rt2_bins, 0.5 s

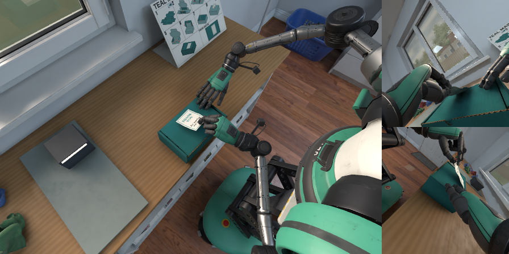R 479 -167 821, 1 17 -99, -1 99 17, 33, tips 55 104 74, 27 145 95, 4 158 96, -18 147 95, -40 123 85. L 424 8 912, 84 19 -51, -49 -15 -86, 0, tips 14 -40 124, 23 -49 125, 6 -52 125, -10 -43 56, -22 -42 51. Base. Camera 248 317 1545, 27 -37 -89, -77 -64 3

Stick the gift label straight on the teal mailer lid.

0 128 128 128 129 128 128 211 128 128 128 128 126 130 128 126 130 128 127 129 128 128 128 129 128 131 128 128 128 254 128 128 128 128 128 128 128 128 128 128 128 128 128 128 128 128 128 128
